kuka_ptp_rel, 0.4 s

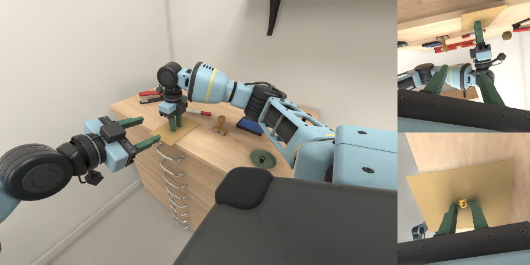R joints 110 57 -68 84 82 -101 -159, 564 -413 15, 1 0 -100, 8 -100 0, 27. L joints 119 8 -89 92 96 -16 146, 484 -236 141, 7 -97 -25, 91 -4 41, 60. Torso joints 345. Camera 187 -69 378, 47 -63 -62, -80 -60 0

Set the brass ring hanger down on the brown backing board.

R: PTP_REL {A1 0.45, A2 -0.07, A3 0.18, A4 -0.03, A5 0.12, A6 -0.60, A7 0.03}
R: GRIP(28.2)
